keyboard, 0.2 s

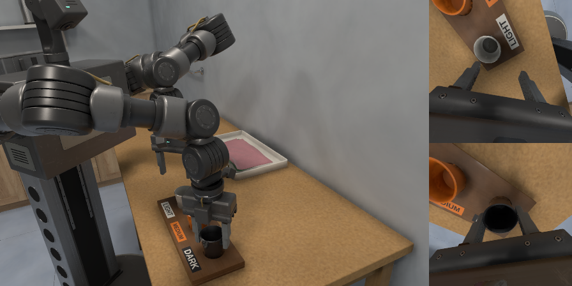R -34 469 532, 0 100 0, 93 0 -36, 57. L -140 414 760, 0 100 0, -93 0 36, 76. Base. Camera 526, -2 40 92, 100 6 0

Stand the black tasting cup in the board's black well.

R> f3 x10
